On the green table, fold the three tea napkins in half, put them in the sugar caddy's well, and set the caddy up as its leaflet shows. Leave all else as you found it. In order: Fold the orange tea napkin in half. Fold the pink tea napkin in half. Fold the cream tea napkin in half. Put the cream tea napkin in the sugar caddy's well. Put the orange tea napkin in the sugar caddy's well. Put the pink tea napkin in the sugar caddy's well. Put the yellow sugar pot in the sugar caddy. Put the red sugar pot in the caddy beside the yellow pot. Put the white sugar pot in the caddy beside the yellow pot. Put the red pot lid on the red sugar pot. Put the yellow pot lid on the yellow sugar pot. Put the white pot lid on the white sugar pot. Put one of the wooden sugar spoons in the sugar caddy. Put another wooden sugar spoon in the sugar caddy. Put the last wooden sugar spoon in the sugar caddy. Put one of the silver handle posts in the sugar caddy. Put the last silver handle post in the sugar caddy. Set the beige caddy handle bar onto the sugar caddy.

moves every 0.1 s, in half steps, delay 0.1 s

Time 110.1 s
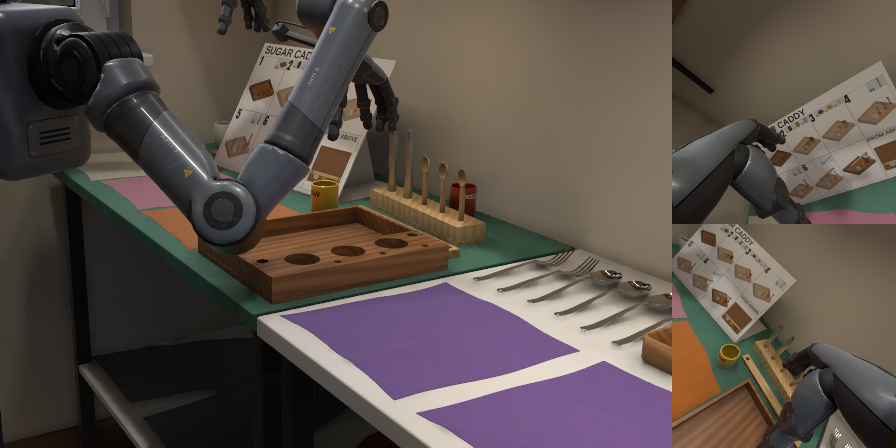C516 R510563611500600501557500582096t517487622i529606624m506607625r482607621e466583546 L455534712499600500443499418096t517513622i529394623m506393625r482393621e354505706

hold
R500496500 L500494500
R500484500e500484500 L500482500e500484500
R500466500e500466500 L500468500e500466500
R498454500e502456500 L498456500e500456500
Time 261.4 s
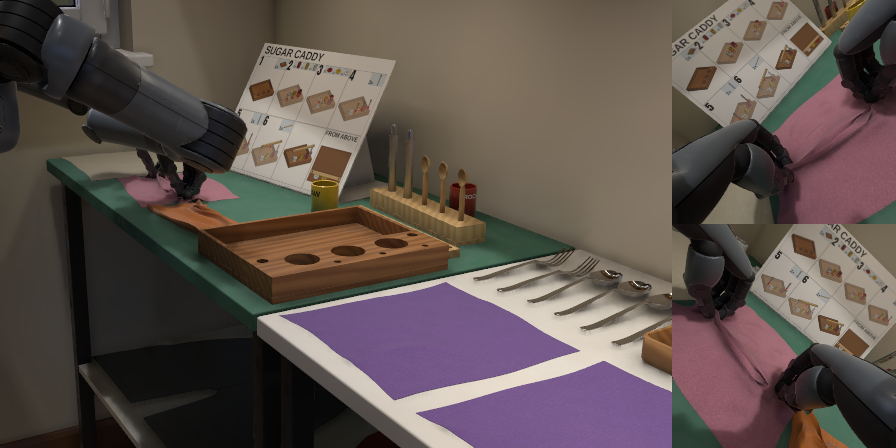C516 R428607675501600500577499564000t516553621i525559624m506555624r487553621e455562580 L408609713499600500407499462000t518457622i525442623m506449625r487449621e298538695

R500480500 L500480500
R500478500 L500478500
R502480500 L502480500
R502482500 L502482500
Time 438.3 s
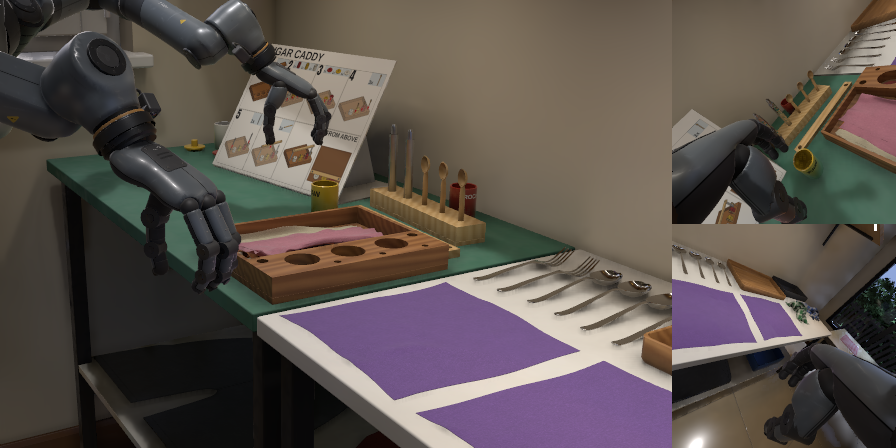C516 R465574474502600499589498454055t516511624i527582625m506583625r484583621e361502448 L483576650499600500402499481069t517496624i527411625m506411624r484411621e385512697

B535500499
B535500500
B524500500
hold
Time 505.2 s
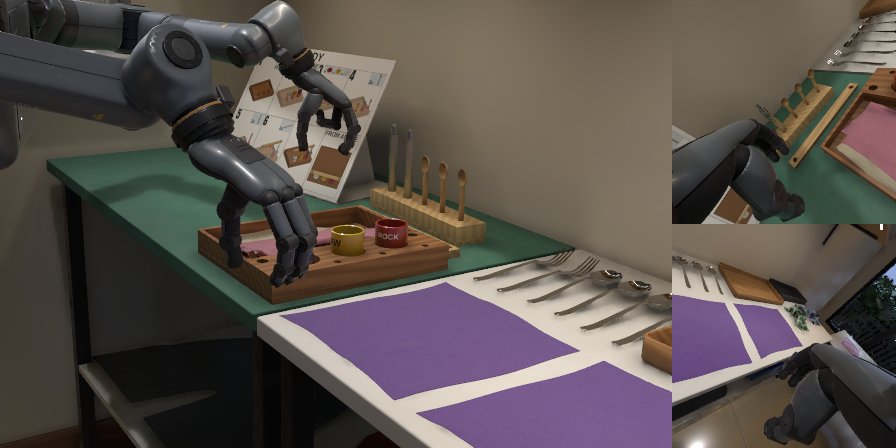C516 R484572473502600499588498452055t516511624i527582625m506583625r484583621e376511454 L495579648489599496404488474058t517491624i527417625m506416625r487460567e402533694

L443500589499474508500e433466530
L441500587499476506500
L439500586497478506500
L437498586497478504500
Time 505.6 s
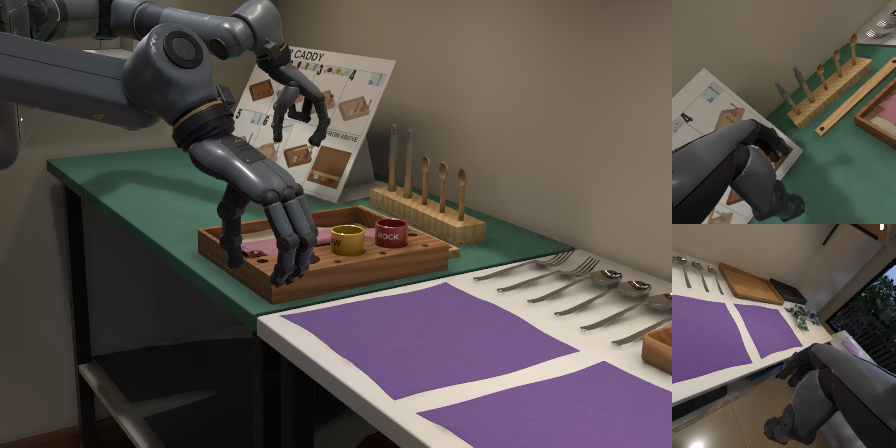C516 R484572473502600499588498452055t516511624i527582625m506583625r484583621e376511454 L482579667485599492411483457058t517491624i527417625m506416625r487460567e387527701

L436500584500478502500
L434500583502478502500
L434500583502480502500
L436500582500480500500
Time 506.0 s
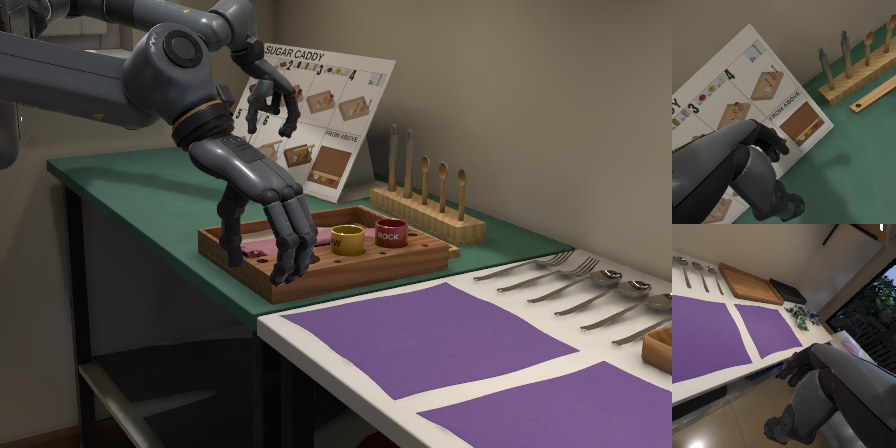C516 R484572473502600499588498452055t516511624i527582625m506583625r484583621e376511454 L468579686485598489420482443058t517491624i527417625m506416625r487460567e370517703

L436500582500480500500
L434500583500480500500
L434500583500478500500
L436500584500478500500
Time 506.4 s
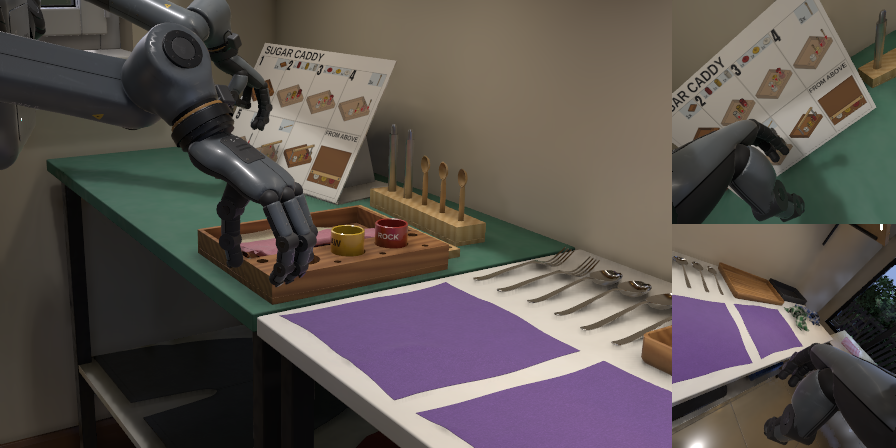C516 R484572473502600499588498452055t516511624i527582625m506583625r484583621e376511454 L454579704488598487430482431058t517491624i527417625m506416625r487460567e356502699

L438498584502482500500
L439498586502484498500
L441496587504484499500
L443494589505486497500e479480482
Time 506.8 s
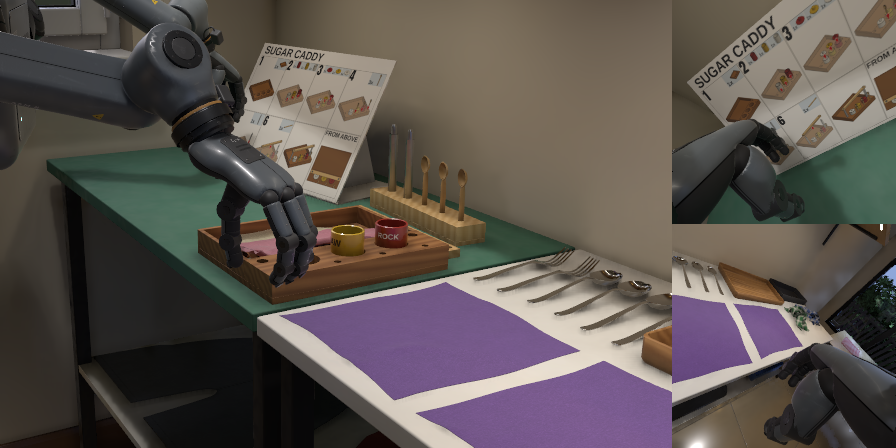C516 R484572473502600499588498452055t516511624i527582625m506583625r484583621e376511454 L440579722490599487440483422058t517491624i527417625m506416625r487460567e348492693

L443496589505488497500
L447496590507488497500
L451496591507488497500
L459496592507488497500
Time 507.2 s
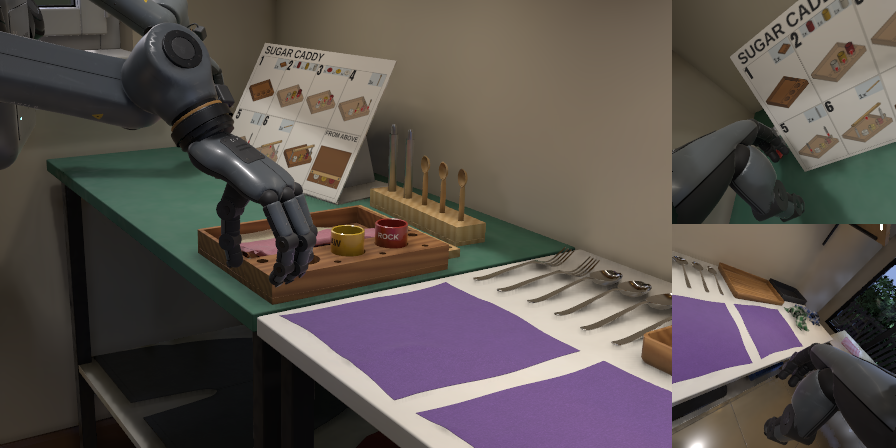C516 R484572473502600499588498452055t516511624i527582625m506583625r484583621e376511454 L428578742494599490447488416058t517491624i527417625m506416625r487460567e344488689

L477498593507490497500
L497500595507494497500
L512504600507496497500
L524506600507496497500
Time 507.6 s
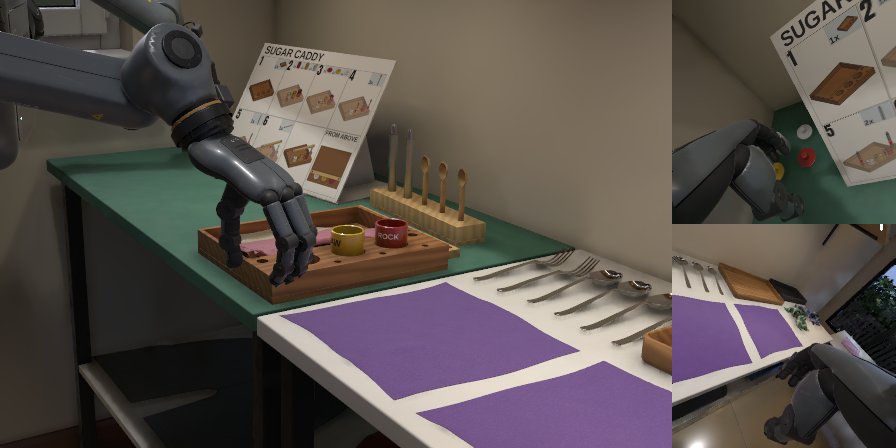C516 R484572473502600499588498452055t516511624i527582625m506583625r484583621e376511454 L424578763497600494452493412058t517491624i527417625m506416625r487460567e347491692

L529506599507496497500
L531508597507498497500
L530518591507498497500
L526528578505498497500
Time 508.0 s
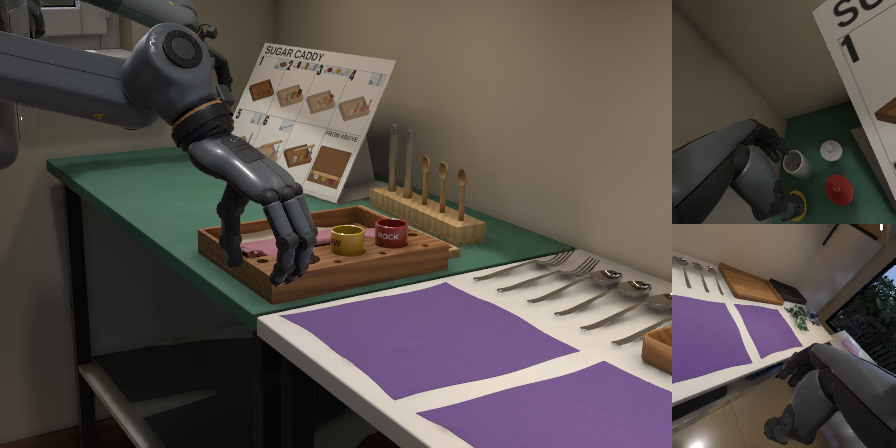C516 R484572473502600499588498452055t516511624i527582625m506583625r484583621e376511454 L430579784499600497454497411058t517491624i527417625m506416625r487460567e356506700

L521530553
L513526531
L508514514
hold
